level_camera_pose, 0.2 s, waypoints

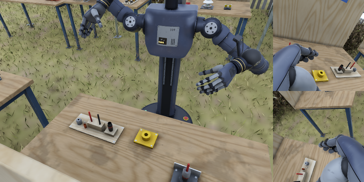R -231 316 852, 4 54 -84, -90 38 20, 96, tips 15 -12 123, 21 106 124, 4 106 125, -13 107 122, -28 104 102. L 245 453 613, -85 48 22, 34 16 93, 96, tips 15 12 123, 21 -106 124, 4 -106 125, -13 -107 122, -28 -104 102. Base. Camera 705, -3 64 77, 100 4 0
R442579463504554416410538520096t500500500i500500500m500500500r500500500l500500500 L561613403415548522534516593096t500500500i500500500m500500500r500500500l500500500 B500500500

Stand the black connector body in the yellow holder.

hold
